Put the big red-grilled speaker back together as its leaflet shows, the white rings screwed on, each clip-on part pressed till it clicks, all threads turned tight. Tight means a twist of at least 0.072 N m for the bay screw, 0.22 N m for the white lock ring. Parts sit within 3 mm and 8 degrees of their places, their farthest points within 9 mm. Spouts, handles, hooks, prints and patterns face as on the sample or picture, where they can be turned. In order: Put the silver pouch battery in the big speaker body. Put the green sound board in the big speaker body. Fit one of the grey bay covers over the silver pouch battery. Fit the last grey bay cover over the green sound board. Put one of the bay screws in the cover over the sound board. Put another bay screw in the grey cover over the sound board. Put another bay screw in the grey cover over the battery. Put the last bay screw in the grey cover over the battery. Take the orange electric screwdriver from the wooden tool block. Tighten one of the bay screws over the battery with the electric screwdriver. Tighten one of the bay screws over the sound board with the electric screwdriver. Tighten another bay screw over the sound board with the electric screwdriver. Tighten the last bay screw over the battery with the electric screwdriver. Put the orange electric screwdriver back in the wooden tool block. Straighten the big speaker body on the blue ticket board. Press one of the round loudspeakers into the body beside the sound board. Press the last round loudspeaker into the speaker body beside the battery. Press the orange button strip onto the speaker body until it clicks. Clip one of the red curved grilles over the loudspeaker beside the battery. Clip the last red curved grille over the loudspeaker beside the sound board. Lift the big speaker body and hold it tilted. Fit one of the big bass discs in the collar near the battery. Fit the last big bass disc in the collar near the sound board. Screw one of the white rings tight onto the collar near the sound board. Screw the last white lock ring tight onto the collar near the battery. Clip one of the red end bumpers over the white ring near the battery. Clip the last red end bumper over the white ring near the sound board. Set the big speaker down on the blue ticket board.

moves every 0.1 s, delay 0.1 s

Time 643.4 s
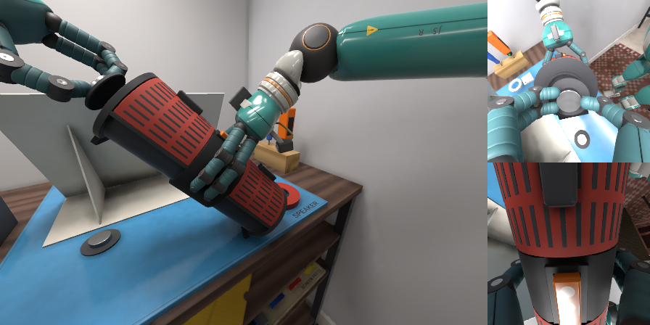C523 R487528317431572490515501401104t500439646i512560647m488560647e595484291 L457499311571570511493522403026t500524629i512481631m488480630e379483244 E491523

R501497500
L501500500
L502501502
L503502504
L505504504501499500500e502499502
L506505503
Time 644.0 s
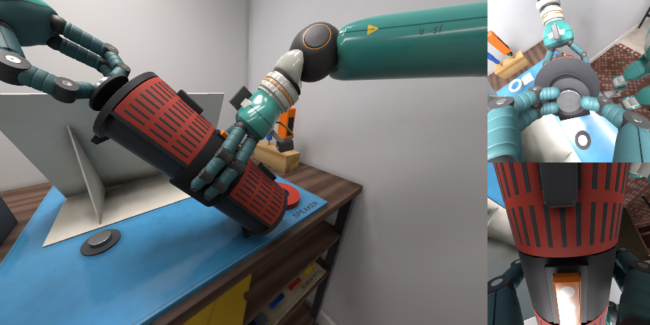C523 R487528317431572490515501401104t500439646i512560647m488560647e595484291 L458499312571570511493522403026t500524629i512481631m488480630e380483245 E491523

L505505501
L505506501
L504504501
L503502500
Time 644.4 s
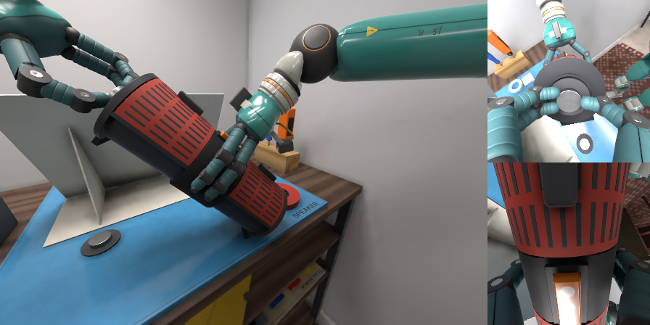C523 R487528317431572490515501401104t500439646i512560647m488560647e595484291 L461502313571570512494523403026t500524629i512481631m488480630e381485246 E491523

L502501499
hold
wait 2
L502502500
L504504500
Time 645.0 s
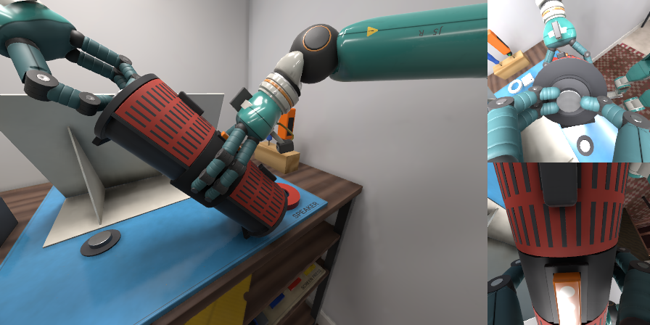C523 R487528317431572490515501401104t500439646i512560647m488560647e595484291 L461502313571570512494523403026t500524629i512481631m488480630e381485246 E491523

L505505500
L506506500
L507507500
L508508500
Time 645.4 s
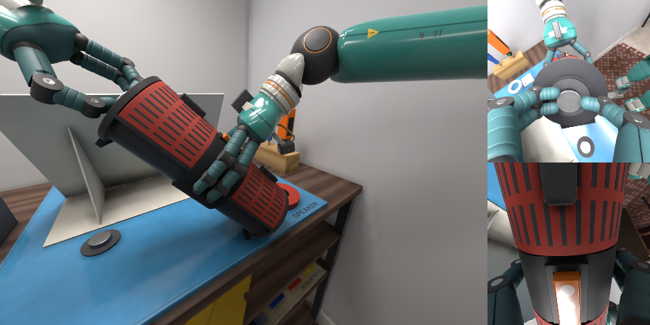C523 R487529317431572490515500401104t500439646i512560647m488560647e595484291 L462503314571570512494523403026t500524628i512481630m488480630e381485247 E491523

L509510500
L510510500
L510511501
L511512501
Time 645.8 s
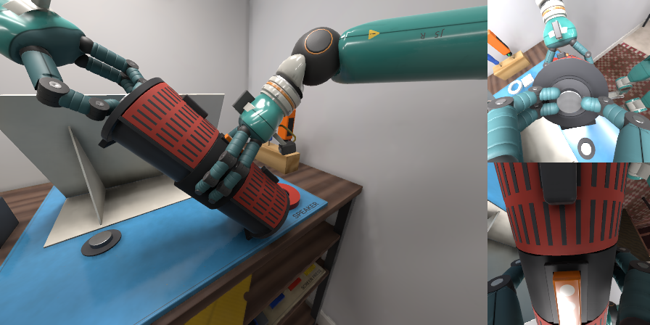C523 R488529317431572490515501401104t500439646i512560647m488560647e596484291 L463504314571570513494524403027t500525627i512481629m488480629e382486247 E491523

hold
L510513500
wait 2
L501504499t500498501i500502501m500502501
L493496497t500500501i500501500m500501500
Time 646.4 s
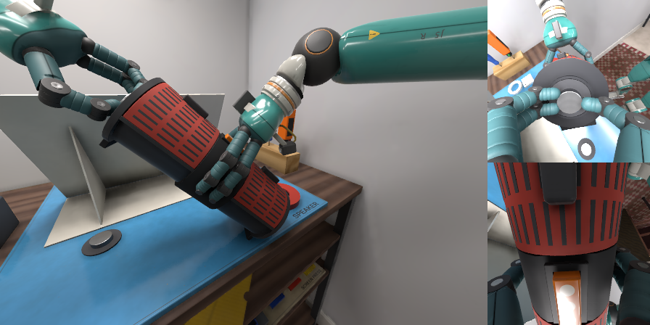C523 R488529317431572490515501401104t500439646i512560647m488560647e596484291 L463504314571570512494523403027t500525627i512481629m488480628e382486247 E491523

L492493497t500502500i500499500m500499500
L494493497t500503499i500497499m500497499
L495494498t500504500i500496499m500496499
L495494499t500505500i500492500m500493500
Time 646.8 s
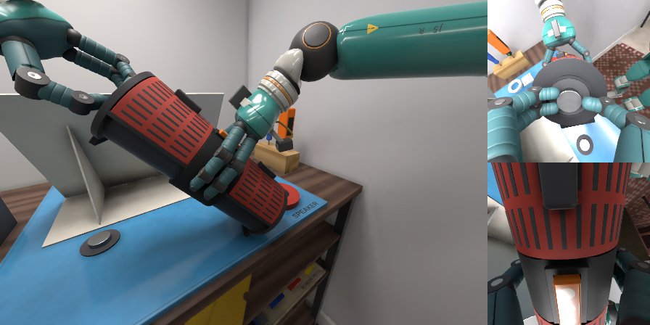C523 R486528317431572490516501401104t500439646i512560647m488560647e595484291 L460502313571570512494523403031t500527627i512479629m488479629e380484246 E491523

L494494499t500503501i500492501m500493501
L492493498t500502501
L492493498i500497501m500497501
L494494498t500500501m500498501
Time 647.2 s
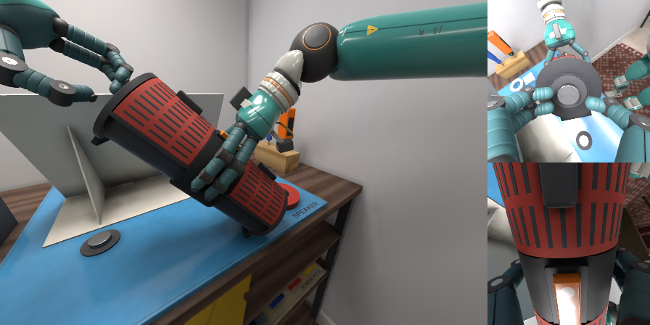C523 R487528317431572490515501401104t500439646i512560647m488560647e595484291 L457499312571570512494523403042t500531628i512472630m488472629e379483244 E491523

L497496499
hold
Lt500500501
hold
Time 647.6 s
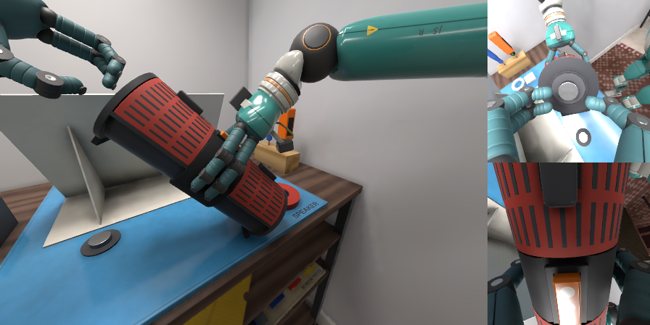C523 R487528317431572490515501401104t500439646i512560647m488560647e595484291 L456497312571570512494523403043t500531629i512471630m488470630e379482244 E491523

hold
Le496488498
Le493476495
L500500499e494472495
L500500499500501499500e496472495
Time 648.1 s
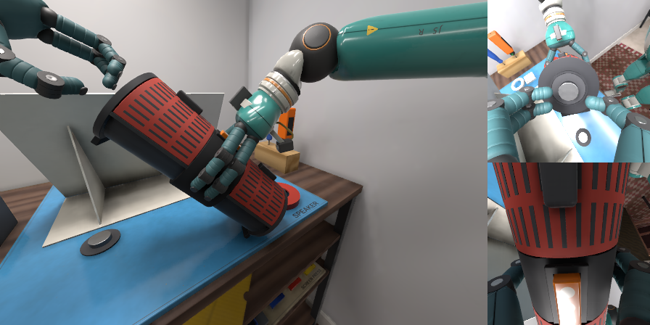C523 R487528317431572490515501401104t500439646i512560647m488560647e595484291 L456497312571570512494523403043t500531630i512471630m488470630e377477243 E491523

Le497474496
L500500500e499474497
Le500476497
Le501476497
